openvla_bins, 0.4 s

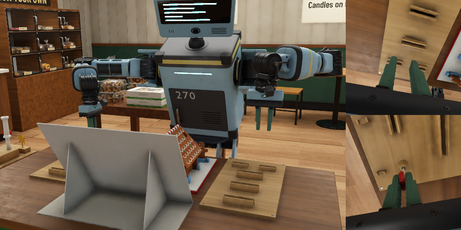R -348 70 1540, 4 98 21, -35 21 -91, 9. L 299 38 1166, 2 97 24, -94 -7 34, 24. Base. Camera 515, -1 -97 -24

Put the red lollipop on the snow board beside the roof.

128 119 126 128 128 128 0 128 128 128 128 128 128 55 128 128 128
